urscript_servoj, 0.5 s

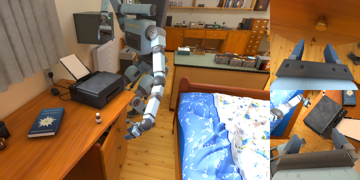R joints 154 -5 -137 114 70 10 -109, 461 124 825, 25 68 -69, 97 -23 12, 94. L joints 19 32 19 41 73 -73 81, 567 657 262, 53 -53 -67, -71 -71 0, 61. Torso joints 254. Camera 978 1384 1102, -47 -73 -50, -85 53 1
servoj([2.6906, -0.0826, -2.3865, 1.9894, 1.2227, 0.1791, -1.9088]) # right
rq_move(0) # right
servoj([0.3320, 0.5569, 0.3372, 0.7135, 1.2732, -1.2790, 1.4218]) # left
rq_move(89) # left
set_torso([0.254])

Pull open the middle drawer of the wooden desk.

servoj([2.7109, -0.0932, -2.3974, 1.9859, 1.2187, 0.2016, -1.8900]) # right
servoj([0.3241, 0.5577, 0.3392, 0.7350, 1.2726, -1.2840, 1.4368]) # left
set_torso([0.201])
